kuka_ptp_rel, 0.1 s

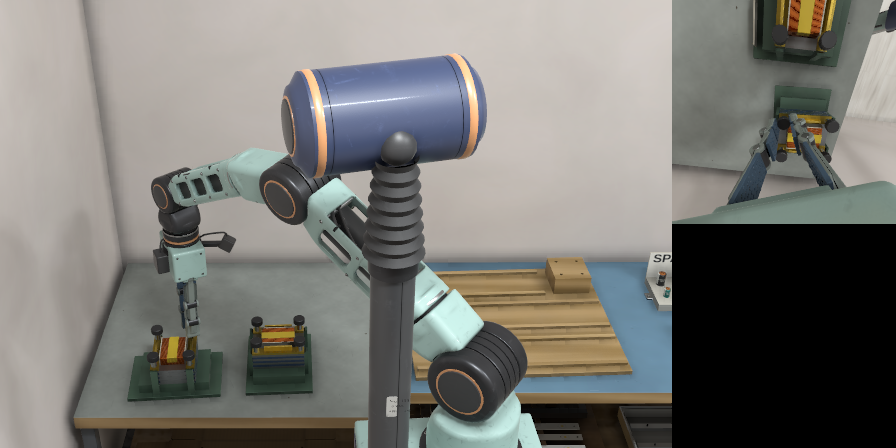R joints -52 52 -11 68 11 62 109, 464 447 99, -1 1 -100, -94 -34 1, 21. Torso joints 347. Base. Camera -963 244 1170, 85 -4 -52, -6 -100 -1

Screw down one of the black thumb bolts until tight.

PTP_REL {A1 -1.19, A2 0.06, A3 -2.39, A4 0.45, A5 2.30, A6 -0.12, A7 10.43}
GRIP(11.8)
